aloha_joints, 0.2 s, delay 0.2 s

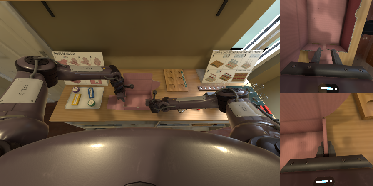R joints 55 34 -112 95 -8 -59 115, 466 -102 34, 62 -2 -78, -1 -100 2, 10. L joints 81 28 -118 84 -56 0 57, 456 129 80, -6 -7 -100, -100 0 6, 33. Torso joints 929. Base. Head 0 60. Camera 115 -2 763, 50 0 -87, 0 -100 0
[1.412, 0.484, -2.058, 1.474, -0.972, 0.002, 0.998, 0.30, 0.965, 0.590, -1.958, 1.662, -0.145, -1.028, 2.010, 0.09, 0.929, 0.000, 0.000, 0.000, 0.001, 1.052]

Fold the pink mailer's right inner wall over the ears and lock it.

[1.402, 0.475, -2.062, 1.453, -0.967, 0.010, 0.991, 0.31, 0.949, 0.547, -1.990, 1.594, -0.102, -1.019, 1.998, 0.06, 0.927, 0.000, 0.000, 0.001, 0.004, 1.051]
